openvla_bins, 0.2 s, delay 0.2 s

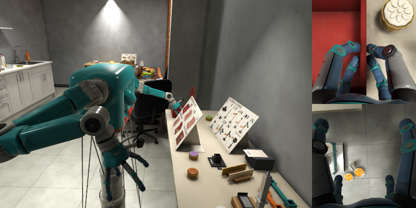R -84 232 592, 39 88 28, -69 48 -54, 126, tips 0 -73 123, 72 0 123, 0 72 123, -72 0 123. L 237 88 1784, 61 75 27, 56 -17 -81, 17, tips 0 13 124, 16 0 124, 0 -17 124, -14 0 124. Base. Camera 700, 3 -95 -32

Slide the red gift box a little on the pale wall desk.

128 128 128 128 128 128 255 128 128 128 128 128 128 128 128 128 128 128 128 128 128 128 128 128 128 0 128 120 123 117 128 120 128 138 120 139 128 120 128 128 128
